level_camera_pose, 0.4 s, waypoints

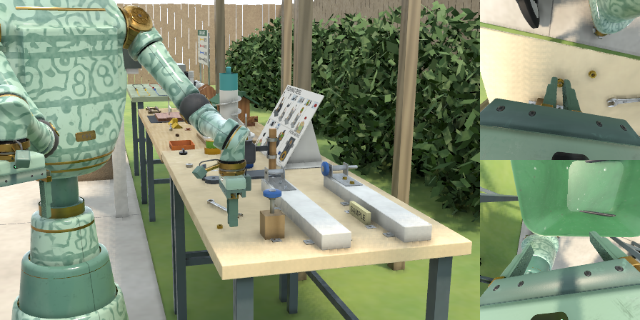R -427 357 1075, 0 100 0, -68 0 -73, 110. L -20 470 1392, 1 100 0, -19 0 98, 12. Base. Camera 511, 0 22 98, 100 0 0
R393589519500600500432500427110 L495618598501600500481500598012 B500500500

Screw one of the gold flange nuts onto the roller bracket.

L505610623500600500460500592007
